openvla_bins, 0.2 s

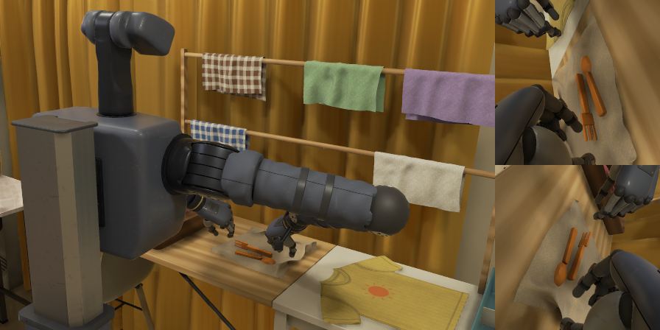R 106 243 1367, 29 73 62, -77 -21 60, 15, tips 15 26 124, 16 68 125, 7 44 74, -10 40 66, -21 39 59. L -76 209 1481, 13 63 76, -96 -11 25, 15, tips 15 -25 124, 16 -68 125, 6 -43 74, -10 -40 66, -22 -39 59. Base. Camera 680, 4 -96 -28

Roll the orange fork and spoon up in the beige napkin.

120 136 127 141 127 115 50 128 128 128 128 128 128 128 128 128 128 128 128 128 128 128 125 134 129 140 146 129 48 128 128 128 128 128 128 128 128 128 128 128 128 128 128 128 128 128 128
